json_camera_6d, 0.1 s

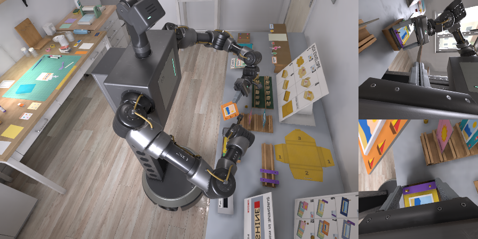R 300 76 1117, 21 6 98, 97 11 -22, 85. L 309 -100 1117, -51 83 -22, -53 -50 -68, 2. Base. Camera 1018, -12 -61 -79
{"right": {"position": [0.300, 0.076, 1.117], "rotation": [0.116, -0.993, 0.037, 0.970, 0.106, -0.218], "gripper": 0.085}, "left": {"position": [0.309, -0.100, 1.117], "rotation": [0.679, 0.234, -0.696, -0.527, -0.504, -0.684], "gripper": 0.002}, "base": [0.000, 0.000, 0.000]}

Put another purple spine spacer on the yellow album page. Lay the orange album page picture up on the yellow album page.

{"right": {"position": [0.299, 0.076, 1.117], "rotation": [0.117, -0.992, 0.037, 0.970, 0.106, -0.216], "gripper": 0.098}, "left": {"position": [0.309, -0.100, 1.117], "rotation": [0.679, 0.234, -0.696, -0.528, -0.503, -0.684], "gripper": 0.000}, "base": [0.000, 0.000, 0.000]}
